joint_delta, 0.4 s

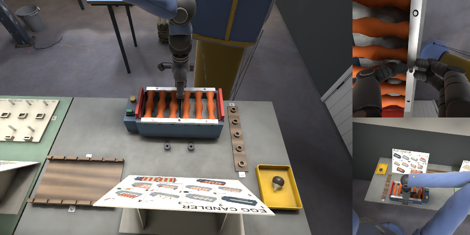R joints 111 26 -116 138 -66 3 0, 474 -75 935, -5 -1 -100, -95 -31 5, 12, tips 0 -19 158, 15 16 159, -15 16 159. Torso joints 697. Base. Camera 1013 112 1570, -52 -20 -83, -34 94 -2

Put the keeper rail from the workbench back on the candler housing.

R498499498510499469510488t500509496i500491496m500490495 B500500500
